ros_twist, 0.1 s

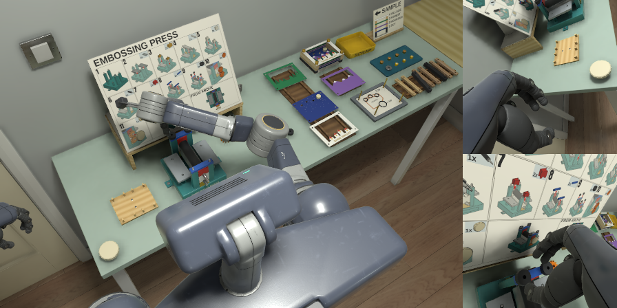R 620 -125 178, 0 0 -100, 71 -71 0, 38, tips 15 20 124, 24 73 125, 7 73 125, -10 40 66, -21 39 60. L 483 357 202, 0 0 -100, -50 87 0, 33, tips 15 -23 124, 24 -71 126, 6 -71 126, -10 -40 66, -22 -39 59. Base. Camera -151 131 1124, 50 -30 -81, -52 -85 0

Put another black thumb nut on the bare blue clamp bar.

right_twist: {linear: {x: -0.047, y: -0.154, z: 0.024}, angular: {x: 0.00, y: 0.00, z: 0.11}}
right_gripper: {position: 0.038}
right_thumb: {thumb_x: 0.000, thumb_y: 0.000, thumb_z: 0.000}
right_index: {index_x: 0.000, index_y: 0.000, index_z: 0.000}
right_middle: {middle_x: 0.000, middle_y: 0.000, middle_z: 0.000}
right_ring: {ring_x: 0.000, ring_y: 0.000, ring_z: 0.000}
right_little: {little_x: 0.000, little_y: 0.000, little_z: 0.000}
left_twist: {linear: {x: 0.000, y: 0.000, z: 0.000}, angular: {x: 0.00, y: 0.00, z: 0.00}}
left_gripper: {position: 0.033}
left_thumb: {thumb_x: 0.000, thumb_y: 0.000, thumb_z: 0.000}
left_index: {index_x: 0.000, index_y: 0.000, index_z: 0.000}
left_middle: {middle_x: 0.000, middle_y: 0.000, middle_z: 0.000}
left_ring: {ring_x: 0.000, ring_y: 0.000, ring_z: 0.000}
left_little: {little_x: 0.000, little_y: 0.000, little_z: 0.000}
cmd_vel: {linear: {x: 0.000, y: 0.000}, angular: {z: 0.00}}
